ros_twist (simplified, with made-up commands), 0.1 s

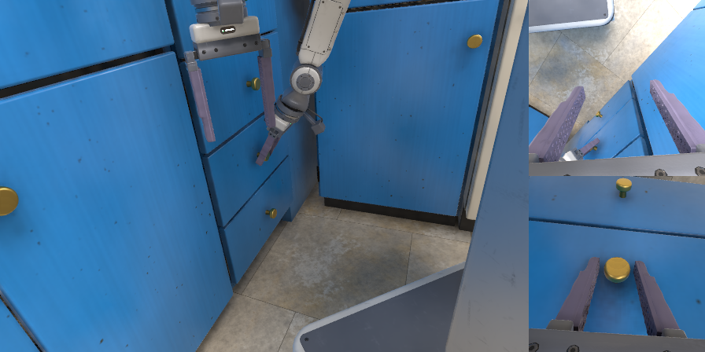R 727 161 384, 39 36 -85, -70 71 -2, 42. L 425 278 588, 0 0 -100, 0 100 0, 80. Camera -11 373 742, 85 -23 -48, -33 -94 -12

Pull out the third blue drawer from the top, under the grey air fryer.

right_twist: {linear: {x: -0.002, y: -0.001, z: -0.008}, angular: {x: 0.00, y: 0.00, z: 0.00}}
right_gripper: {position: 0.000}
left_twist: {linear: {x: 0.000, y: 0.000, z: 0.000}, angular: {x: 0.00, y: 0.00, z: 0.00}}
left_gripper: {position: 0.080}
